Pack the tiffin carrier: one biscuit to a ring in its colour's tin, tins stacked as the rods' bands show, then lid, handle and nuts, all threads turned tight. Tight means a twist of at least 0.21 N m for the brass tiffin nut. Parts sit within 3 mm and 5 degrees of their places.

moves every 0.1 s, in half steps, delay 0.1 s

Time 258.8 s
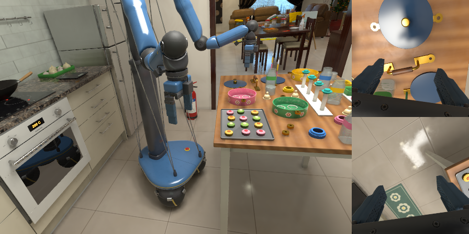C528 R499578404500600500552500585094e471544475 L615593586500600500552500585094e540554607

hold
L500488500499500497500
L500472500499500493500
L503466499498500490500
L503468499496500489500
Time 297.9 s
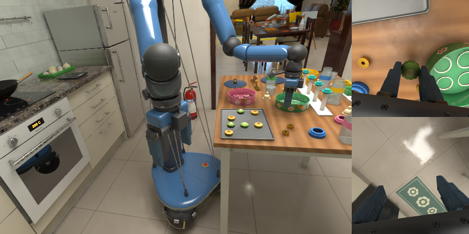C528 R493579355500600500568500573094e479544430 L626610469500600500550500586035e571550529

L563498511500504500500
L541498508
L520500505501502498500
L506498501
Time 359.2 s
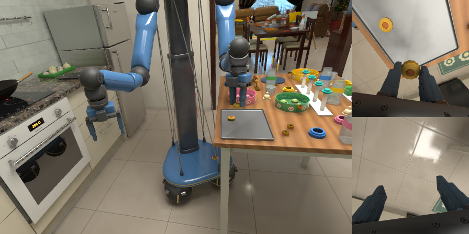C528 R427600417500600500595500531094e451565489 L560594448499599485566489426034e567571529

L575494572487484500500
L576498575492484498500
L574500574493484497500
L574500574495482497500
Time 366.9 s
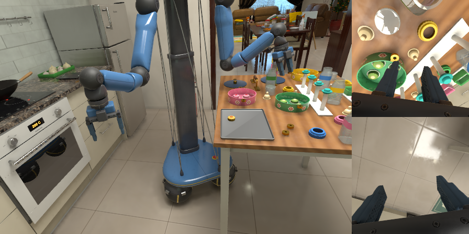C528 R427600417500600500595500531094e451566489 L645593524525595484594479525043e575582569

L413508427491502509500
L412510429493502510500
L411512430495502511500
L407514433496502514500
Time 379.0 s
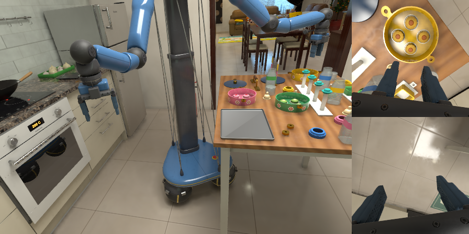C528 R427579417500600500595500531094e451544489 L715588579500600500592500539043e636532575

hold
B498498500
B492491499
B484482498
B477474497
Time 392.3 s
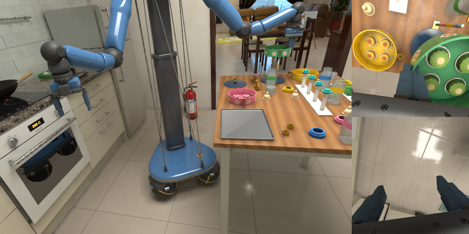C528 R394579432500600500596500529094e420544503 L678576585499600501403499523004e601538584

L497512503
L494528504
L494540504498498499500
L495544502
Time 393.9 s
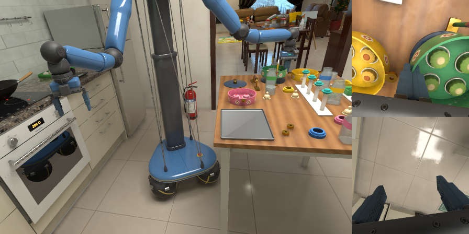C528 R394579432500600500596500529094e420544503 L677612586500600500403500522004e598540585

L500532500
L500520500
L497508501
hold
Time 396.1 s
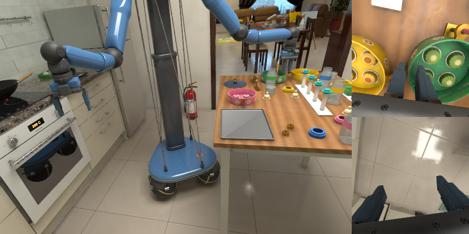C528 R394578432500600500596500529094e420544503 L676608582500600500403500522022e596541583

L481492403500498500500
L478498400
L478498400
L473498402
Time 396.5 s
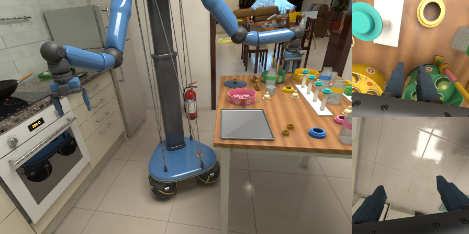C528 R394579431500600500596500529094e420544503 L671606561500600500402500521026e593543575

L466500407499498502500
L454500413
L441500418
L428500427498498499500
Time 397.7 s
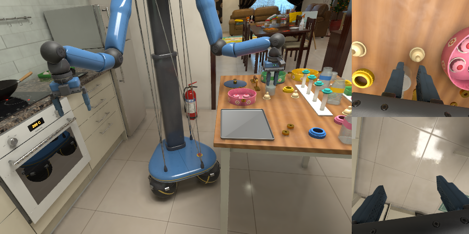C528 R394579432500600500596500529094e420544503 L623606522500600500402500519026e560557570

L421508490500498500500
L448514494
L473518496
L489512499
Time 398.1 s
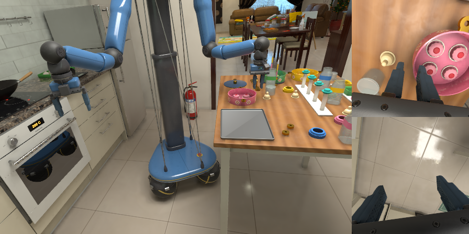C528 R394579432500600500596500529094e420544503 L606608520501600500402501518026e549559576

hold
hold
hold
hold
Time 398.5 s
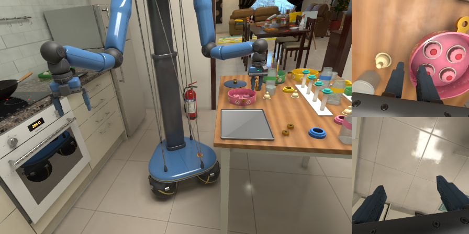C528 R394579432500600500596500529094e420544503 L605610520500600500402500518026e548560576

hold
L501514498
L501528498501500503500
L500536500
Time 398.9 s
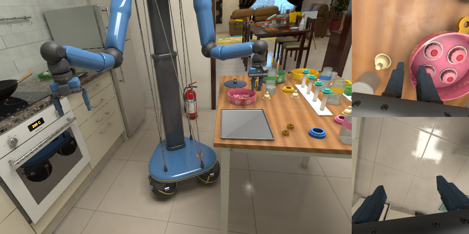C528 R394579432500600500596500529094e420544503 L605612520500600500402500518026e548560576

L500540500500500500500
L500536500
L500526500
L499512502
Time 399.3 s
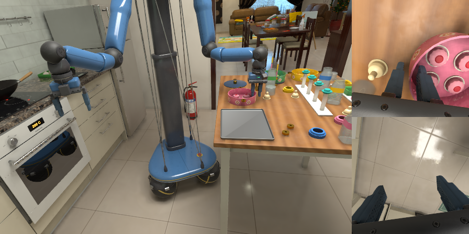C528 R394579432500600500596500529094e420544503 L605620520499600500402499518026e549560576

hold
hold
L500498500500500500474
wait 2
L500500500
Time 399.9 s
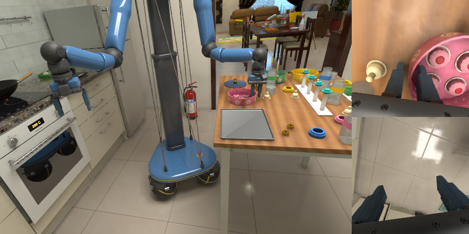C528 R394579432500600500596500529094e420544503 L605621520499600500402499518026e548560576

hold
hold
hold
hold
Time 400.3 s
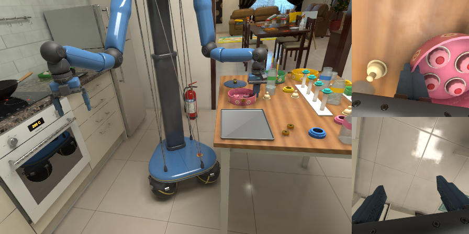C528 R394579432500600500596500529094e420544503 L605621520500600500402500518004e548560576

L500484500
L500464500
L501434498
L501410498
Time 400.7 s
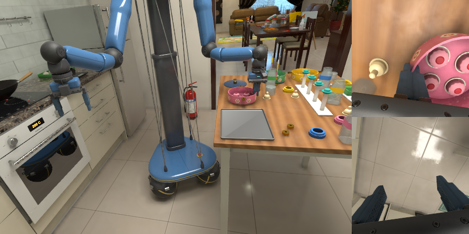C528 R394579431500600500596500529094e420544503 L605617520500600500402500518004e548560576

L506398501
L513396500498500499500
L528402495492500490500
L546408490484500482500
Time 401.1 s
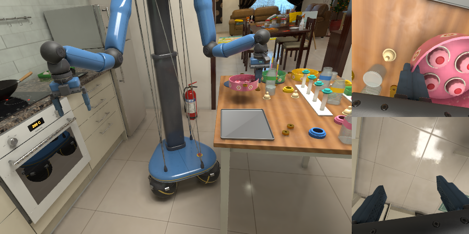C528 R394579432500600500596500529094e420544503 L606596520501600499402501518004e551559574

L561424491484500482500
L574438492489500486500
L586456491
L595472491503500499500
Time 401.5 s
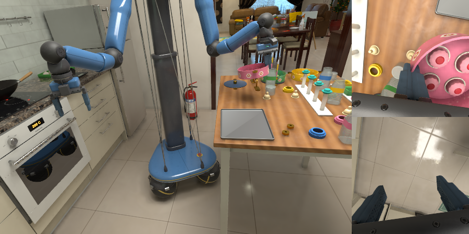C528 R394579432500600500596500529094e420544503 L620579518514598489403516517004e557558570

L599486491506500505500
L600494493510502511500
L600498498512502517500
L599498506511500518500
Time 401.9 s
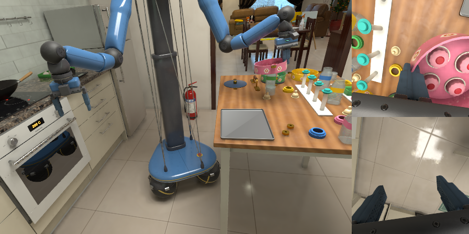C528 R394579431500600500596500529094e420544503 L641576516510599493402512519004e575550561

L595496517509500513500
L588496529506502507500
L577498544
L566498557
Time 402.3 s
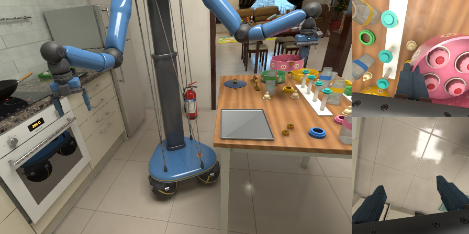C528 R394579431500600500596500529094e420544503 L663576519501600500402501520004e594537555

L553496571
L540496585501502503500
L526498596
L514498603
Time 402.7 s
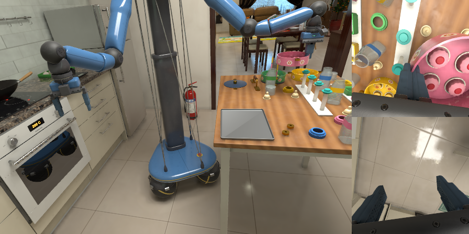C528 R394579432500600500596500529094e420544503 L676576534500600500402500521004e602533561

L504498605500500500500
L498496605
L495498606
L496498604501502503500
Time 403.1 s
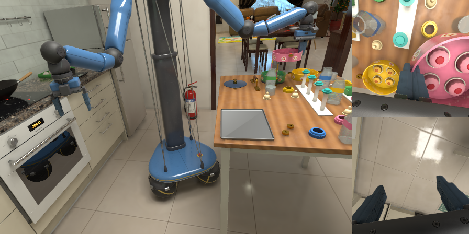C528 R394579432500600500596500529094e420544503 L678576557501600500402501522004e601536572

L496498599
L498498591
L498496572
L499496546
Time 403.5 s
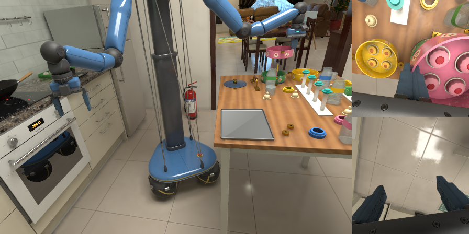C528 R394579432500600500596500529094e420544503 L677576579500600500403500523004e600538582

L499498522
hold
L498496499
hold
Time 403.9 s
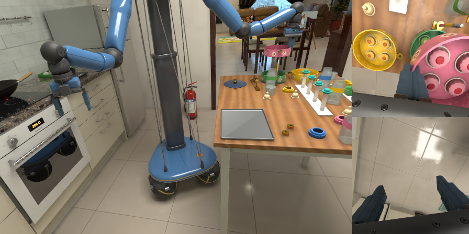C528 R394578432500600500596500529094e420544503 L677576586500600500403500523004e600538585

hold
hold
L497514503
L497532503
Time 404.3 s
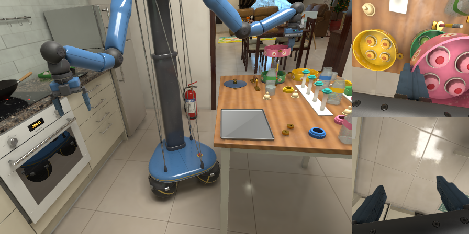C528 R394578432500600500596500529094e420544503 L677576586500600500403500523004e600538585

L497542503501498503500
L498544504
L499536502
L497526501
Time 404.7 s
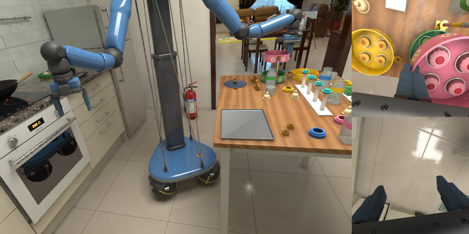C528 R394579432500600500596500529094e420544503 L677586586499600500402499522004e599539585

L497524501
L497530501
L498542499
L500554500
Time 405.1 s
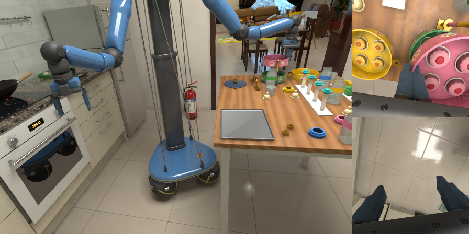C528 R394579432500600500596500529094e420544503 L677593586499600500402499522004e598540585

L500558500
L497552501
L497536501
L497520501
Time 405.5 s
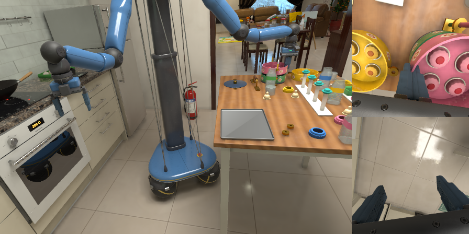C528 R394579432500600500596500529094e420544503 L677606586499600500402499522004e597540585

L500508500
hold
hold
hold
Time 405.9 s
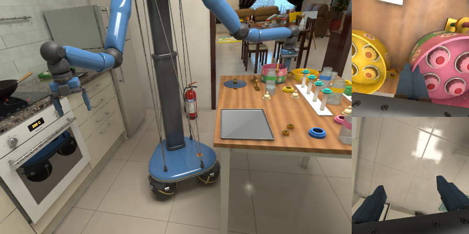C528 R394579432500600500596500529094e420544503 L677608586500600500402500522004e598540585

L498502499500500500518
hold
hold
hold
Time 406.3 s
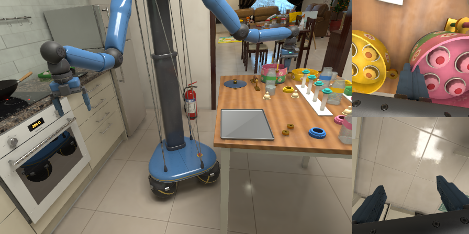C528 R394579432500600500596500529094e420544503 L677608586500600500402500522004e598540585

hold
hold
hold
hold
L499486502
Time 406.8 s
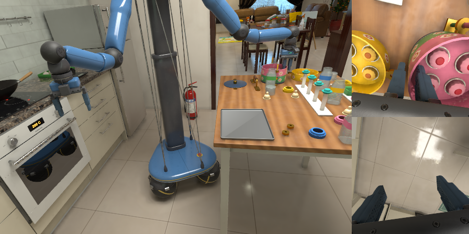C528 R394579432500600500596500529094e420544503 L677608586499600500402499522022e598540585

L502470501
L500454500
L500446500
L500452500
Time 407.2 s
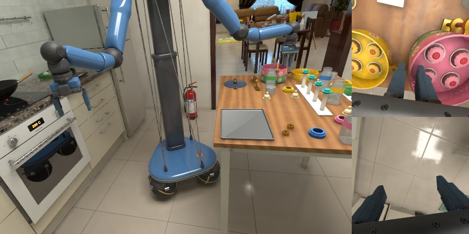C528 R394579432500600500596500529094e420544503 L677600586500600500402500522022e597541585

L500464500
L500482500
hold
hold
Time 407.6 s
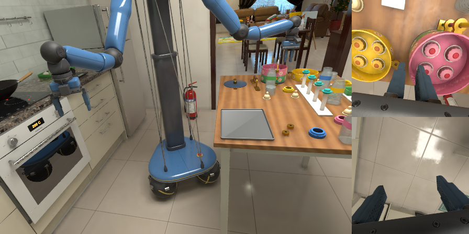C528 R394579432500600500596500529094e420544503 L677594586500600500402500522022e597540585

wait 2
B502502500
B508507500
B516515500
B523523500
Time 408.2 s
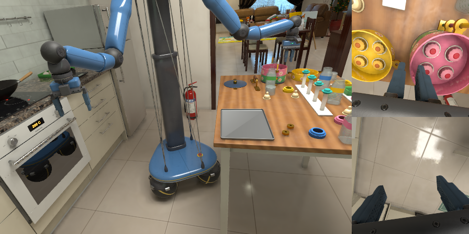C528 R395579431500600500596500529094e421544502 L678594586500600500402500522022e599540584

L509508495 B529529501
B531531501
B530530501
B527527500
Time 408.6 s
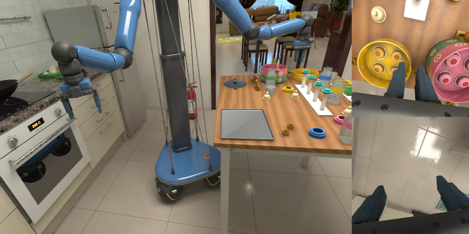C528 R411579422500600500596500530094e436544494 L693594578500600500402500521022e614540576

B522521500
B514514500
B506506500
hold
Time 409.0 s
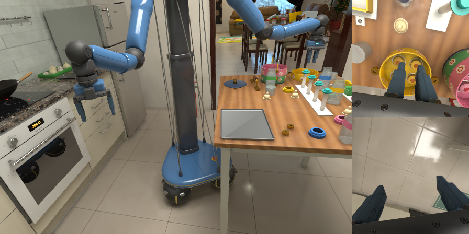C528 R424579415500600500596500530094e449544487 L706595571499600501402499521022e626540570

hold
hold
hold
hold
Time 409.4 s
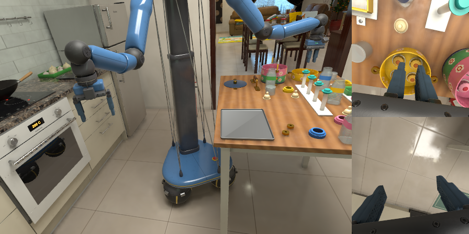C528 R423579416500600500596500529094e449544487 L705594571500600500402500521022e626540570

L503504497500494500504 B500500500
L501504498500488500500
L497504501500480500500
L497504501500472500500
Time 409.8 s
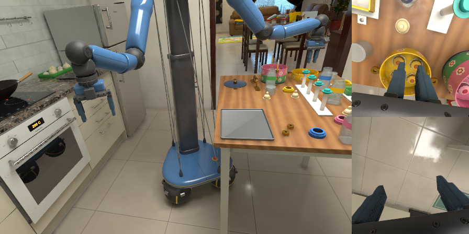C528 R423579416500600500596500530094e449544488 L706595571499600500401499517022e626540569

L498506499500466500500
L501508498500464500500
L502510496500466500500
L502508496500466500500
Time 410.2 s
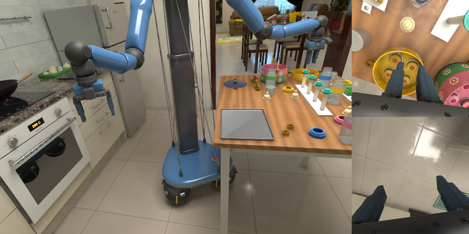C528 R423579416500600500596500529094e449544488 L705596571499600500400499492026e626540569

L499508497500464500500
L498508499500464500500
L498508499500466500500
L500508500501466498500
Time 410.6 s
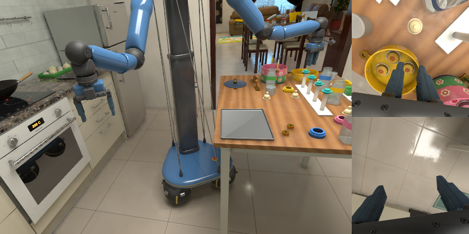C528 R423579416500600500596500530094e449544488 L706598570499600500406499466026e626540569

L501508498501466498500
L501508498500466500500
L501508498500466500500
L500508500500464500500
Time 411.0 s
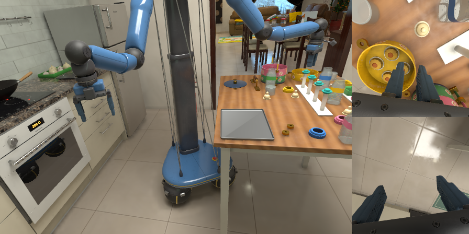C528 R423579416500600500596500530094e449544488 L706600570500600500418500442026e626541569

L498510499500464500500
L499510497500466500500
L499510497500466500500
L501510498500466500500
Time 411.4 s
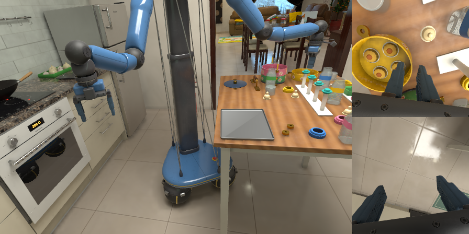C528 R423579416500600500596500530094e449544488 L706602569500600500437500422026e626541569

L501512498500466500500
L501514498501466498500
L498514499501466498500
L498516499500470500500
